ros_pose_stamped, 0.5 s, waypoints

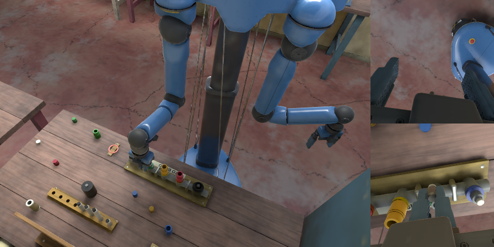R 386 -291 129, 0 0 -100, -25 -97 0, 12. L 106 502 141, 0 0 -100, 26 -97 0, 94. Base. Camera 884 -41 1135, -61 -9 -79, -18 98 3
right_pose: {position: {x: 0.3856, y: -0.2907, z: 0.1286}, orientation: {x: 0.992, y: -0.123, z: 0.000, w: 0.002}}
right_gripper: {position: 0.0123}
left_pose: {position: {x: 0.1063, y: 0.5023, z: 0.1406}, orientation: {x: 0.991, y: 0.132, z: 0.001, w: 0.000}}
left_gripper: {position: 0.0940}
base: {forward: 0.0000, left: 0.0000, turn_left: 0.000}

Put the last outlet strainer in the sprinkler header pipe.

right_pose: {position: {x: 0.3848, y: -0.2929, z: 0.1282}, orientation: {x: 0.992, y: -0.123, z: 0.000, w: 0.001}}
right_gripper: {position: 0.0090}
left_pose: {position: {x: 0.1054, y: 0.4999, z: 0.1420}, orientation: {x: 0.991, y: 0.132, z: 0.001, w: -0.001}}
base: {forward: -0.0003, left: -0.0005, turn_left: 0.000}
